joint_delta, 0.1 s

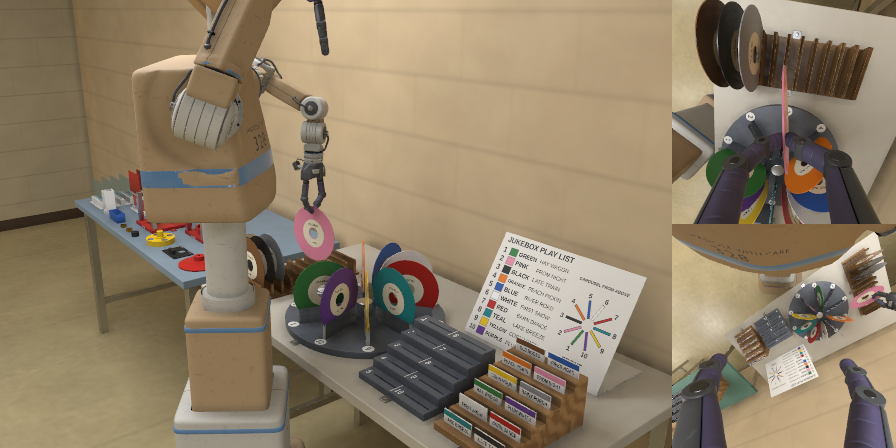R joints 159 -19 -123 50 60 106 -153, 237 57 790, 14 0 -99, 0 100 0, 126, tips 0 -74 146, 0 74 147. L joints 65 93 -95 110 -63 -6 -29, 193 527 279, -3 -3 -100, 69 72 -4, 0, tips 0 7 145, 0 -5 146. Torso joints 736. Base. Camera 237 -1470 880, 1 95 -31, 100 -2 -1

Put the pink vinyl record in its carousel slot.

R501500500500501499501500 L484437501568500448693500t500485493i500522487 B500500500
